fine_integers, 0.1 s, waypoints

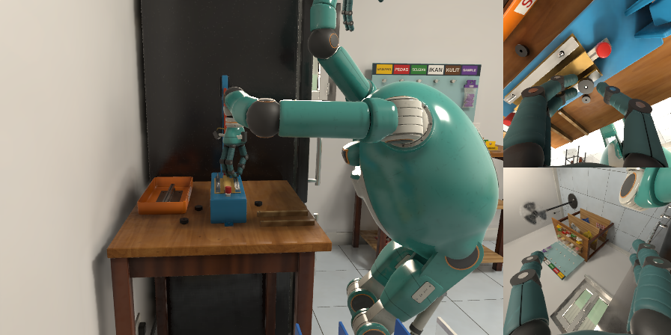R 119 -243 624, -49 -50 -71, 70 26 -66, 126, tips 0 -75 146, 12 74 147, -12 74 147. L 526 18 100, -1 1 -100, -45 -89 0, 27, tips 0 23 146, 12 -22 146, -12 -22 147. Base. Camera 307 1211 381, 13 -97 -21, -99 -14 1
11945,-24281,62411,-14450,-23584,11027,12610,0,-7492,14557,1151,7364,14674,-1152,7364,14674,52628,1847,9997,-30538,7211,152,2744,0,2272,14551,1151,-2151,14615,-1151,-2212,14663,0,0,0

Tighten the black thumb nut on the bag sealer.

11975,-24264,62416,-14449,-23584,11027,12610,0,-7487,14559,1152,7361,14675,-1152,7361,14675,52748,1760,9997,-31355,-1075,36,2684,0,2230,14547,1152,-2165,14609,-1152,-2074,14647,20,-21,-2
